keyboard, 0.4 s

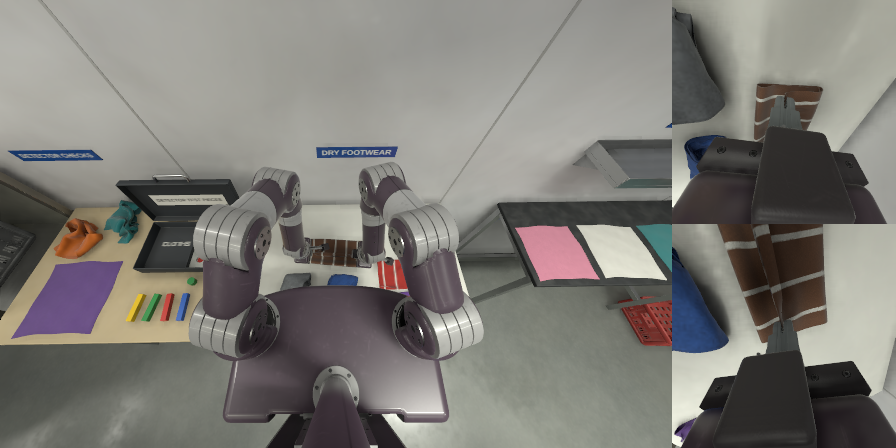R 97 873 346, -9 95 31, 10 -30 95, 3. L -115 873 362, 8 95 30, 8 -31 95, 2. Base. Head 0 60. Camera 1781, 0 87 50, 100 0 0

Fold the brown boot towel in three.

R> f5 s4 j1 x2 L> a1 f5 s4 z2
